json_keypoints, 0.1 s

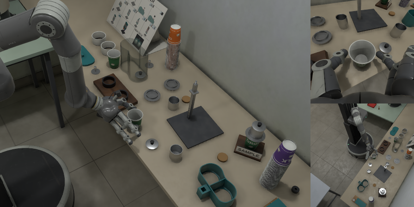R 559 -327 70, 73 -39 -56, -47 -88 1, 84, tips 0 -55 176, 30 123 158, 0 52 178, -30 123 158. Base. Camera 2 -1152 1217, 44 53 -73, 81 -58 6
{"arm": {"points": [471.0, -279.9, 137.3, 582.8, -280.9, 69.4, 534.3, -372.9, 70.5], "thumb": [0.0, -55.2, 176.2], "index": [30.3, 123.3, 158.3], "middle": [0.0, 52.0, 178.0], "ring": [-30.3, 123.3, 158.3]}, "base": [0.0, 0.0, 0.000]}

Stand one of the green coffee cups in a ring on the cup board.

{"arm": {"points": [471.0, -280.2, 137.7, 581.8, -282.9, 69.8, 535.0, -371.4, 70.9], "thumb": [0.0, -51.0, 176.2], "index": [30.3, 125.6, 156.8], "middle": [0.0, 48.2, 178.0], "ring": [-30.3, 125.5, 156.8]}}
